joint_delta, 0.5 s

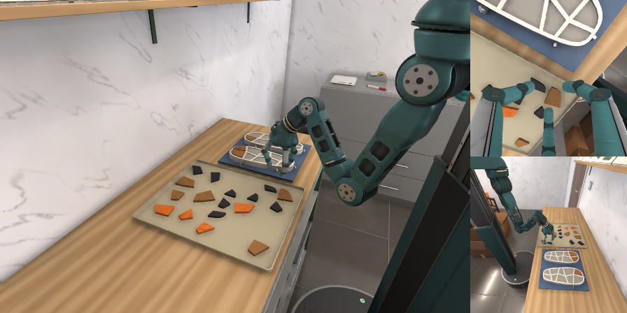R joints 48 9 130 19 -101 163, 344 -232 90, 3 2 -100, -94 34 -2, 55, tips 0 -36 152, 31 18 153, -31 18 153. Torso joints 660. Base. Camera 416 602 622, 9 -85 -51, -99 -11 1

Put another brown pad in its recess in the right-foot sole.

R448379560504540447501t500500500i500500500m500500500 B500500500
